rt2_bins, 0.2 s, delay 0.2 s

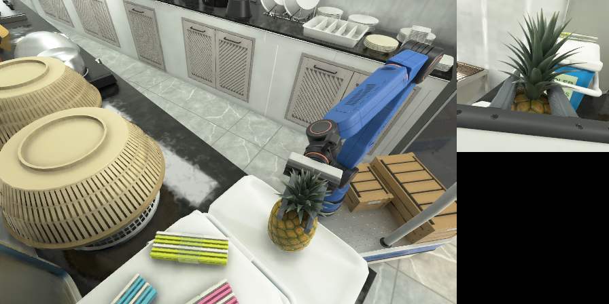R 788 347 194, 60 79 -7, 80 -61 0, 51. Camera 978 541 651, -13 -67 -74, -99 16 3

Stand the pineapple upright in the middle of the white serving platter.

0 128 129 128 128 128 128 168
